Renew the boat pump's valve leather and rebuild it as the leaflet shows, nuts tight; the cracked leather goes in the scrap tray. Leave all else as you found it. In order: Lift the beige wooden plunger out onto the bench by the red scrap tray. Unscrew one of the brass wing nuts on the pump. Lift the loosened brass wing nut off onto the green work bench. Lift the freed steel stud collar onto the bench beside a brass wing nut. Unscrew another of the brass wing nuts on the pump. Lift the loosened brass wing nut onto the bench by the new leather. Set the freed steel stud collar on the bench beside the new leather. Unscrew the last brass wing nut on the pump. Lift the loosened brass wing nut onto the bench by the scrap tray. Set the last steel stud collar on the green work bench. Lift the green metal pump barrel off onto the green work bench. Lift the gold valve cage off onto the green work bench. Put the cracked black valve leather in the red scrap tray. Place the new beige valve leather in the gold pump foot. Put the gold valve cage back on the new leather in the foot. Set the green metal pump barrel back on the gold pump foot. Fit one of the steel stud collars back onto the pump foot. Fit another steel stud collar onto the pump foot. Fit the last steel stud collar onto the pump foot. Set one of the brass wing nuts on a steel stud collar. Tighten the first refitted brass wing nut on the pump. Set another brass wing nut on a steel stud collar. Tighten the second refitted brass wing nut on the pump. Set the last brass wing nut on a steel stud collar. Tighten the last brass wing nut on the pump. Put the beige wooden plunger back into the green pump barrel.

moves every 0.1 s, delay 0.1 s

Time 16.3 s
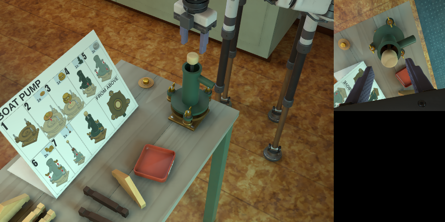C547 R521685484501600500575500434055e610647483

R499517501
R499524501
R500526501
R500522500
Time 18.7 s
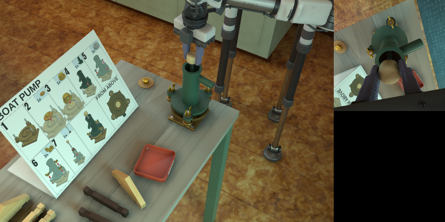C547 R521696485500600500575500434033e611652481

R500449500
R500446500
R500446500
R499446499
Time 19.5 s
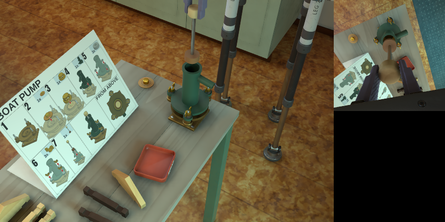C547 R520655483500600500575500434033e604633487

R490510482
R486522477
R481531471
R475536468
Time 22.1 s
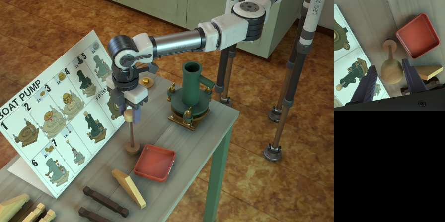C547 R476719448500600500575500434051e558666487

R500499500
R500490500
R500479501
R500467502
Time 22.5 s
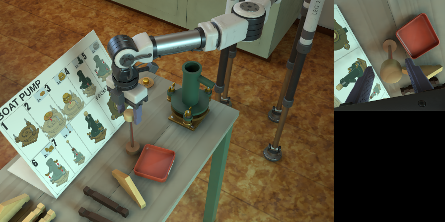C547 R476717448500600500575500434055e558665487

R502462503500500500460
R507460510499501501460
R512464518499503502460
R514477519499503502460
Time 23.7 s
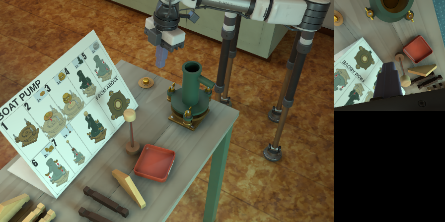C547 R500693476486599490565502424000e598652480

R557493531496507505500
R554501525496506505500
R548511519496505504500
R537532513498504503500
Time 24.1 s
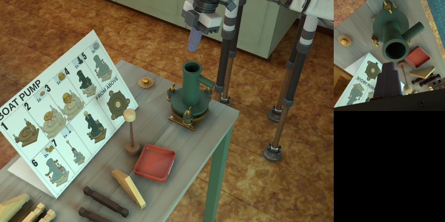C547 R523691489477596485558501418000e625653484

R526551509499503502500
R516563506499502501500
R509562504e514536504
R505551503500501500500
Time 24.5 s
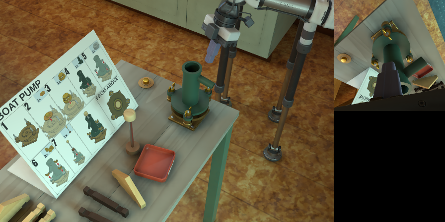C547 R535709493473595483554500416000e640666489

R502537501
R501520500
hold
hold
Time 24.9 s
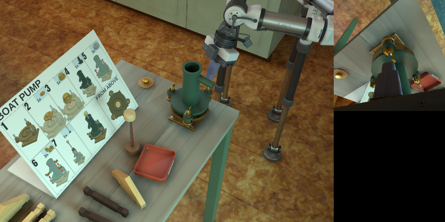C547 R536725494472595483553500416000e642675490

hold
hold
R508506493
R516514487
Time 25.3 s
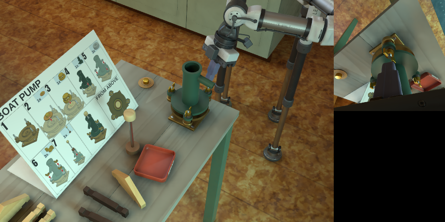C547 R536726494472595483553500415000e642675490

R515522489
R508524496
R504517506
R503507515
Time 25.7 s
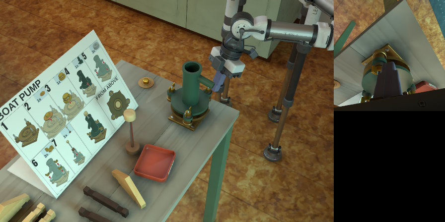C547 R541734491472595483554500416000e648679494

R496500523e492504495
R485499526e479503486
R474500515e469502481
R469500498e465502482
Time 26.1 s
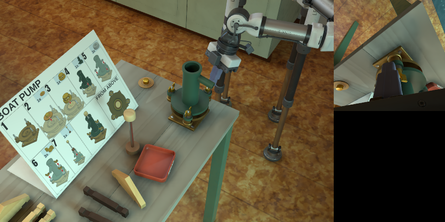C547 R538735499472595483554500416000e645681492

R475499480
R487500471
R506500469
R520499474
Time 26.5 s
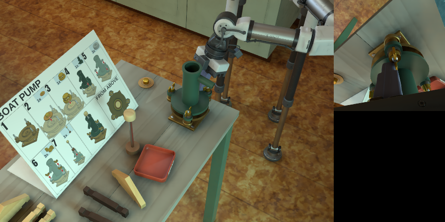C547 R530735492473595483553501415000e636681487

R530499490e533500518
R531500509e531502519
R520500524e518503512
R504500530
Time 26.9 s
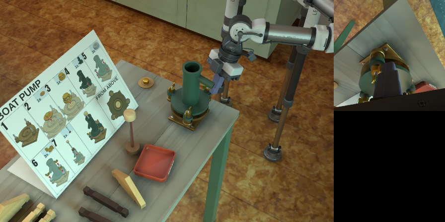C547 R541735490472595483554500416000e647680493

R486500529
R474501521
R469500503
R471500485
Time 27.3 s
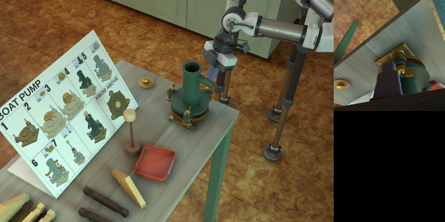C547 R535735499473595482554500416000e642681490

R486500472
R504500469e510500505
R522499476e527503514
R530499487
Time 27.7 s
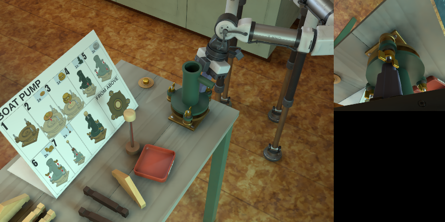C547 R531735489473595483554500416000e637680487

R531500506
R525501521
R508500530
R490500530
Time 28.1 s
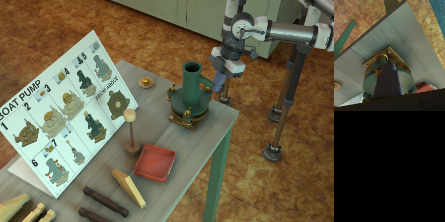C547 R542734493472594482554500416000e649680494

R475500519
R469500503e464503480
R472500485e471504486
R482500474
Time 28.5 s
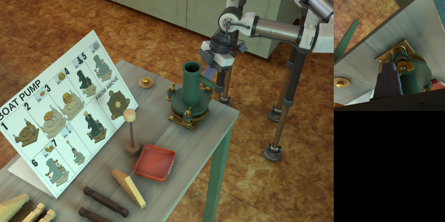C547 R533734498473595483554500416000e639680488

R500500469
R517500472
R529500486
R532500505
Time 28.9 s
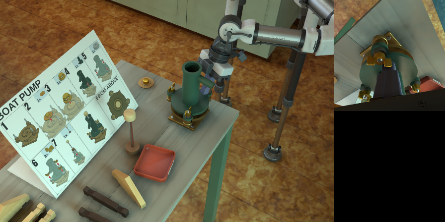C547 R534734487472595483554501416000e639680489

R523500522e520501513
R510500530e505503504
R491500530
R478500524
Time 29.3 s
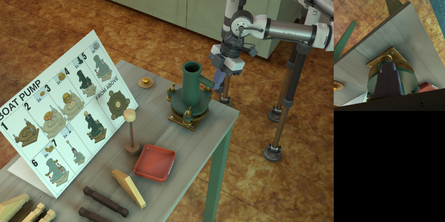C547 R541734495472594482554500416000e648681494

R470500508
R470500489
R482500475
R499500469e506501503
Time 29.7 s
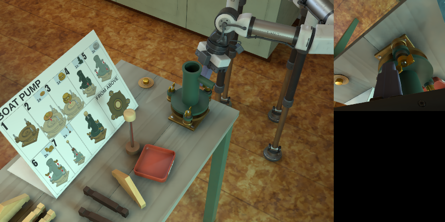C547 R530734496473595483554500416000e636680487

R517499472e523502512
R528499482e531500517
R529500502e531500518
R525500518e524502516
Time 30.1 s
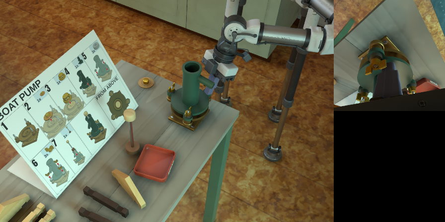C547 R537734487473595483554500416000e643680490

R512499523
R500500519
R499500506
R504498494
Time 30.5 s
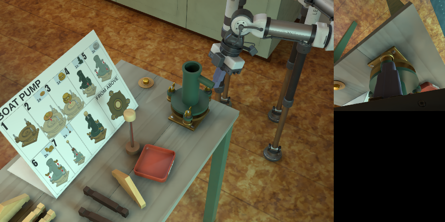C547 R541734495472594483554500416000e648681494

R505490492
R501484497500500499534
R494484500503500495500
R489487500506500491500
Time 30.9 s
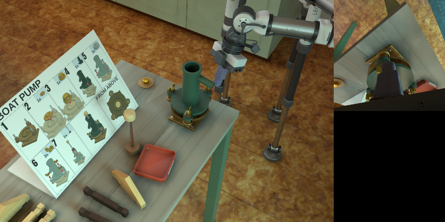C547 R542729493474595483554500416000e649678494

R484491500507500489500
R484495501507500488500
R489498501505500492500
hold
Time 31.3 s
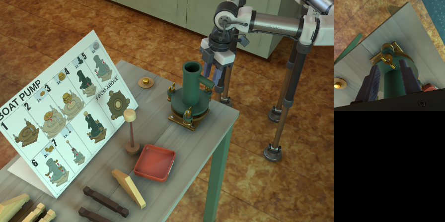C547 R536726494489599493553500415034e635671486

hold
hold
R500510500
R500520500
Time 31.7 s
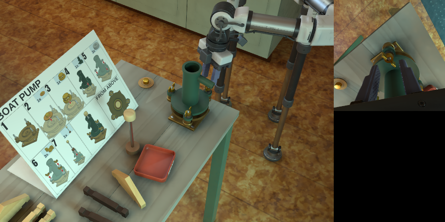C547 R536726493489599493554500416034e632671485

R501521500
R500516501
R500509501
hold
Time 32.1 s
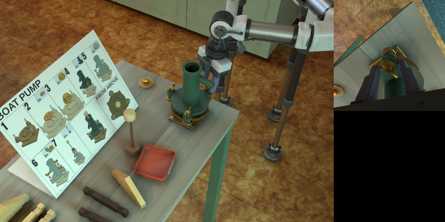C547 R536734494489599493554500416034e633674485

hold
R500500500500500500466
hold
hold
hold
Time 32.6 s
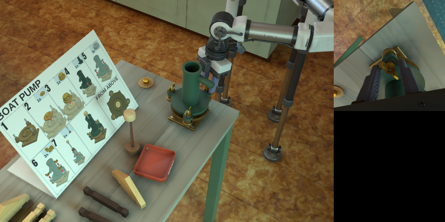C547 R536734494489599493554500416024e633675485

hold
hold
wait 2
R500490500
R501479500e500493500
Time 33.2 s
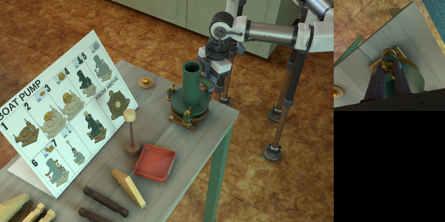C547 R536734493489599493554500416016e633675485

R505472499
R511476498
R520496496
R525520494
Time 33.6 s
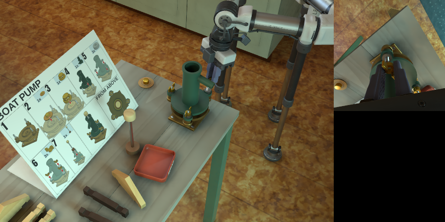C547 R539724493489599493553500415016e635671486

R522544495
R516557497
R509558499e507531507
R504551500e501527504
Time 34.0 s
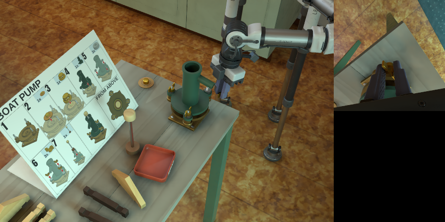C547 R547743491489599494554500416016e644678491

R501536500e499519502
R500521500e499511501
R500508500
hold
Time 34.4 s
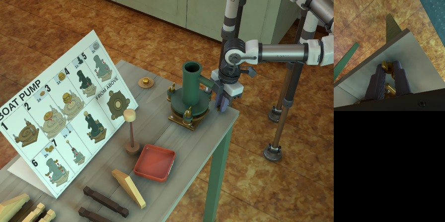C547 R548756491489599493554500416016e644687492

hold
R501501500500500499518
hold
hold
hold
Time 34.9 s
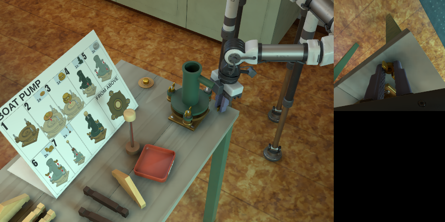C547 R548756491490599493554500416024e644687492

hold
hold
R499495500
R499484500
R500471500
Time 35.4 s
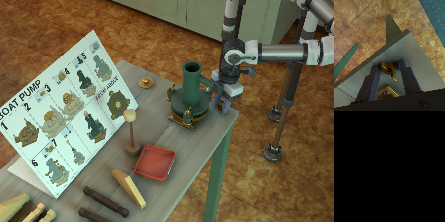C547 R548756491490599493554500416034e644686492

R500458502
R498458507e501482498
R496467513
R489476516
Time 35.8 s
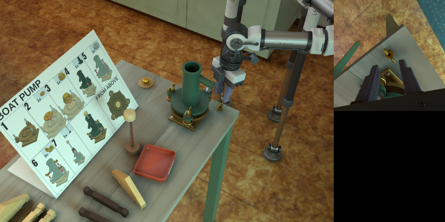C547 R548741492490599493554499416034e645679491

R480480514
R475483505
R475487491
R482491486
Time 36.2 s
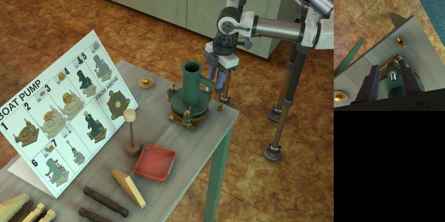C547 R541732497490599493553499416034e637675487

R491496491
hold
hold
R500509500
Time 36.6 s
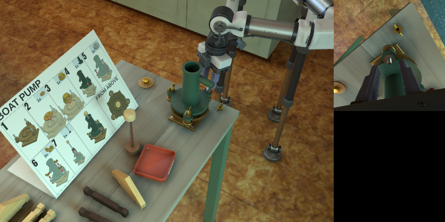C547 R536730494490599493554500416034e632673485

R500518500
R500520500
R501515500
R501508500
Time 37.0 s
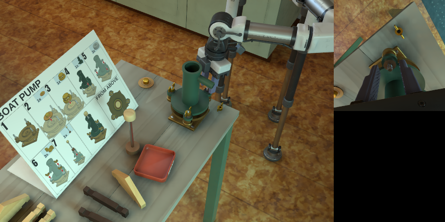C547 R536735494490599493554500416034e632676485

hold
hold
R500500500500500501466
hold
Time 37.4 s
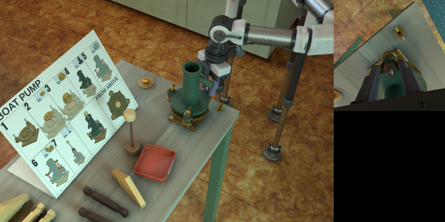C547 R536737494490599493554500416034e632677485

R500500500500500500500
hold
hold
hold
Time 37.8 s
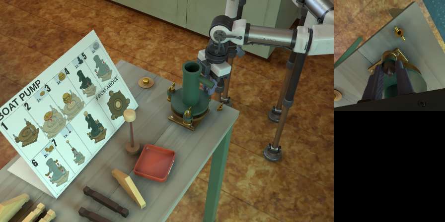C547 R536737494490599493554500416020e633677485

hold
hold
R500489500
R500479499e500494500
R502473500e502489500
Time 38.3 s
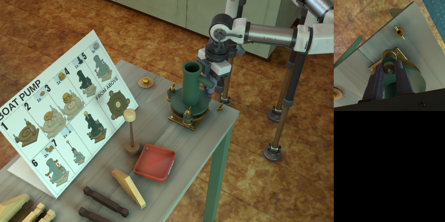C547 R536735493490599493554500416019e633676485

R505475500
R516490499
R526507495
R530524483
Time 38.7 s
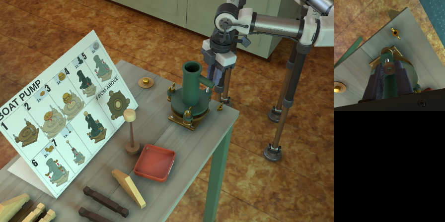C547 R541728493490599493553500415019e636672486

R525531471
R512532468
R501530473e500518501
R496537483
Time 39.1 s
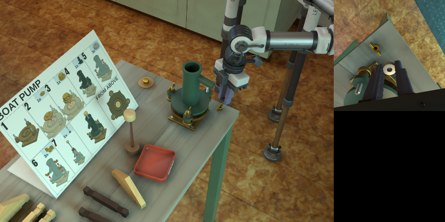C547 R548740482490599494554500416019e646678492

R498544491
R499537497
R500522500
R500509500
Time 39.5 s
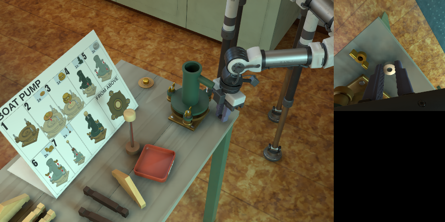C547 R548755479490599493554500416019e644686492

R500503500
hold
hold
R500501500
R500501500500500500515
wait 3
